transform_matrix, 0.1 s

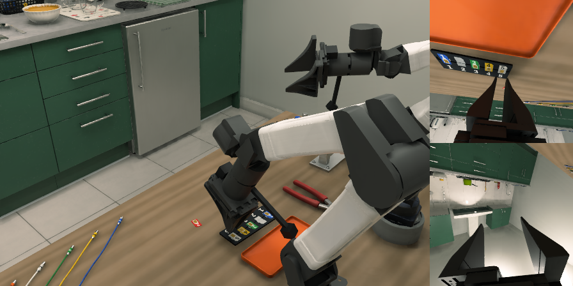R 360 -147 217, 86 51 -8, -51 80 -33, 75. L 269 234 31, 45 -8 -89, 19 98 0, 18. Camera -110 805 630, 52 -69 -50, -80 -60 0
right matrix: 0.102 -0.507 0.856 0.360 -0.321 0.798 0.511 -0.147 -0.942 -0.327 -0.081 0.217; gripper: 0.075
left matrix: -0.872 0.188 0.452 0.269 0.169 0.982 -0.084 0.234 -0.460 0.003 -0.888 0.031; gripper: 0.018

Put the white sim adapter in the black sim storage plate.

right matrix: 0.102 -0.507 0.856 0.360 -0.321 0.797 0.511 -0.146 -0.942 -0.327 -0.082 0.217
left matrix: -0.878 0.187 0.441 0.267 0.169 0.982 -0.079 0.236 -0.448 0.005 -0.894 0.033; gripper: 0.021
